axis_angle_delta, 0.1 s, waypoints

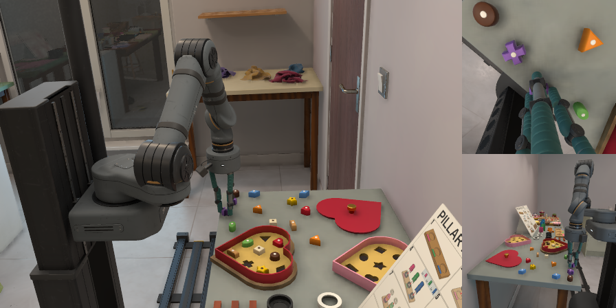R 286 249 22, 0 0 -100, 100 1 0, 27. Base. Camera 404 -950 696, -7 92 -38, 100 5 -6

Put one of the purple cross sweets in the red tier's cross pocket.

position: 0.0 -0.4 1.5; rotation: 0.89 -0.44 0.14 0.1; gripper: 2.3
base: 0.0 0.0 0.0
